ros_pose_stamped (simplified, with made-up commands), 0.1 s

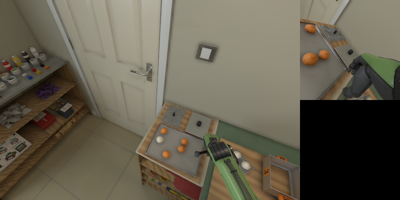R 420 -347 83, -4 -18 -98, 96 -26 1, 46, tips 15 16 124, 24 77 125, 6 78 125, -10 41 66. Base. Camera 129 -9 822, 67 -8 -74, -11 -99 0
pose: {position: {x: 0.4195, y: -0.3474, z: 0.0826}, orientation: {x: 0.791, y: 0.604, z: -0.073, w: 0.060}}
gripper: {position: 0.0463}
thumb: {thumb_x: 0.0147, thumb_y: 0.0163, thumb_z: 0.1245}
index: {index_x: 0.0239, index_y: 0.0774, index_z: 0.1255}
middle: {middle_x: 0.0063, middle_y: 0.0778, middle_z: 0.1253}
ring: {ring_x: -0.0099, ring_y: 0.0405, ring_z: 0.0660}
base: {forward: 0.0000, left: 0.0000, turn_left: 0.000}

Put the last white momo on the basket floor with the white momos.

pose: {position: {x: 0.4431, y: -0.2961, z: 0.0815}, orientation: {x: 0.768, y: 0.636, z: -0.055, w: 0.047}}
gripper: {position: 0.0461}
thumb: {thumb_x: 0.0149, thumb_y: 0.0160, thumb_z: 0.1245}
index: {index_x: 0.0239, index_y: 0.0771, index_z: 0.1255}
middle: {middle_x: 0.0063, middle_y: 0.0778, middle_z: 0.1252}
ring: {ring_x: -0.0099, ring_y: 0.0405, ring_z: 0.0661}
